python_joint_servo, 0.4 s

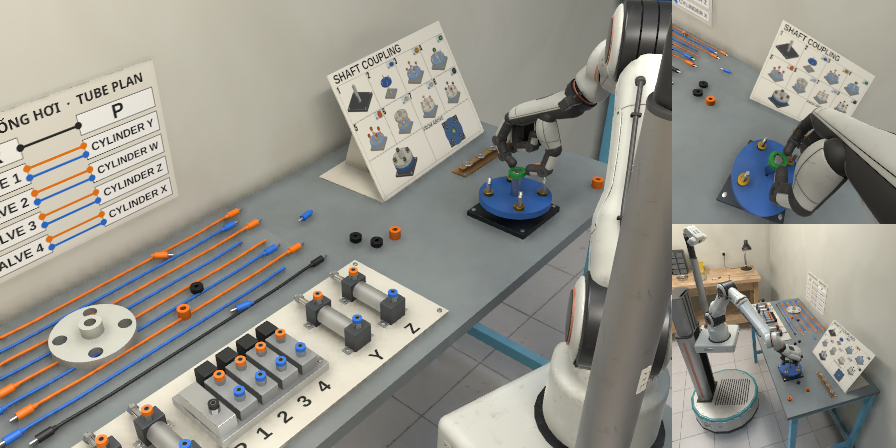R joints 45 32 89 30 60 -97, 601 -339 99, -2 14 -99, 98 19 0, 12, tips 25 45 154, 24 91 157, 9 64 89, -15 61 79, -32 59 72. Torso joints 516. Base. Camera -376 625 880, 73 -39 -56, -50 -87 -4
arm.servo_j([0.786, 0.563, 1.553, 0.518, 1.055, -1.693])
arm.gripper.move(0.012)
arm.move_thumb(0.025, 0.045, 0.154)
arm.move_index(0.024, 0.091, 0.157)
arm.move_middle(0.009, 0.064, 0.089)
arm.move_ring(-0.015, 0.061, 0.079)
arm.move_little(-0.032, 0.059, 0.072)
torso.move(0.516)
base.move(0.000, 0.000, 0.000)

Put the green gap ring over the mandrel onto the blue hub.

arm.servo_j([0.786, 0.578, 1.565, 0.538, 1.035, -1.710])
arm.gripper.move(0.000)
arm.move_thumb(0.027, 0.054, 0.150)
arm.move_index(0.026, 0.081, 0.153)
arm.move_middle(0.009, 0.064, 0.090)
arm.move_little(-0.031, 0.059, 0.072)
